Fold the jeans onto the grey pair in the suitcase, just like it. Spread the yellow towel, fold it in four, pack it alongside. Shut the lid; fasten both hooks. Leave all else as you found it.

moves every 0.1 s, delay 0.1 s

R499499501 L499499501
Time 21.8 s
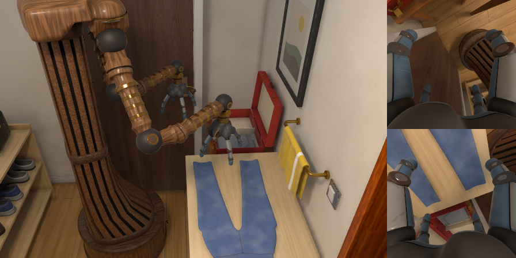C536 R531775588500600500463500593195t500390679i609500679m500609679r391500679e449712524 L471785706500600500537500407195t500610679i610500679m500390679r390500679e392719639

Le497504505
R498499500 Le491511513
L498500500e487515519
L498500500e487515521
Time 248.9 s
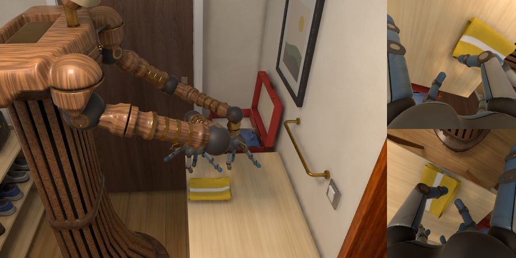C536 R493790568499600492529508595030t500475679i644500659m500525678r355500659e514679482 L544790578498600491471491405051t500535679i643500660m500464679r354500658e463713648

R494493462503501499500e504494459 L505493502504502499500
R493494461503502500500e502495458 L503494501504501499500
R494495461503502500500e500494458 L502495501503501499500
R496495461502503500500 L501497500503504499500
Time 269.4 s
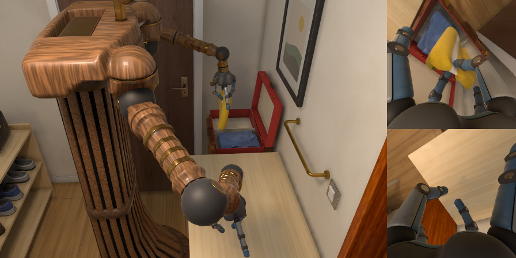C536 R530777465500600500592500539030t500475679i644500659m500525678r355500659e502649383 L543758691511599500401511495007t500520676i616500677m499493676r384500677e437661712

L497504541e495499500
L497508539e497504499
L497512537501500498500e499505499
L497515533e499509498
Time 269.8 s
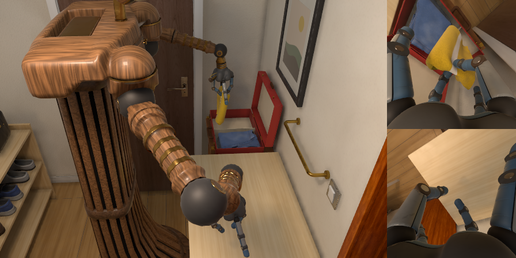C536 R530777465500600500592500539030t500475679i644500659m500525678r355500659e502649383 L543761709513599500401513496007t500520676i616500677m499493676r384500677e434661712

L497515528e502510498
L498512520e503509498
L498508513e503505499
L499503506
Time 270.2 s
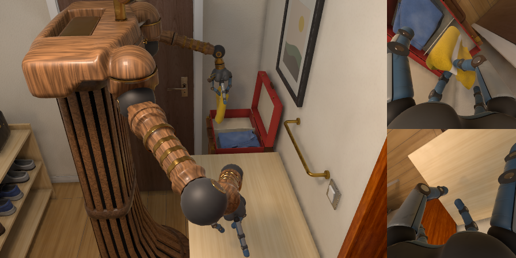C536 R530777465500600500592500539030t500475679i644500659m500525678r355500659e502649383 L542768721514599500401514496007t500519676i616500677m499493676r384500677e434665711

hold
L499498498
hold
L499498499500500499500
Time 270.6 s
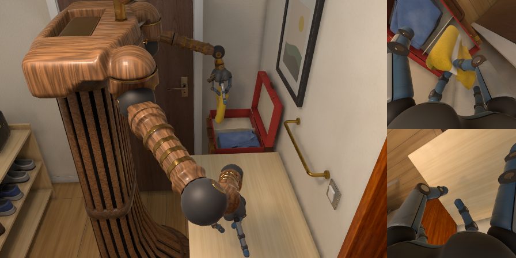C536 R530777465500600500592500539030t500475679i644500659m500525678r355500659e502649383 L542768722514599500401514496007t500519676i616500677m499493676r384500677e434665711

hold
hold
hold
hold
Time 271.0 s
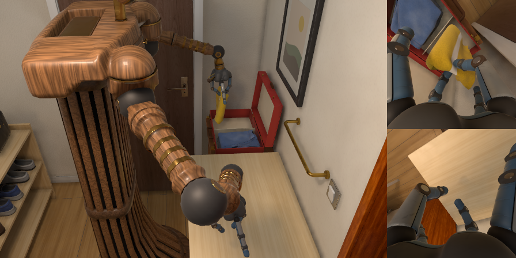C536 R530777465500600500592500539030t500475679i644500659m500525678r355500659e502649383 L542768722514599500401514496007t500519676i616500677m499493676r384500677e433665711

hold
L499499497
hold
L499498498
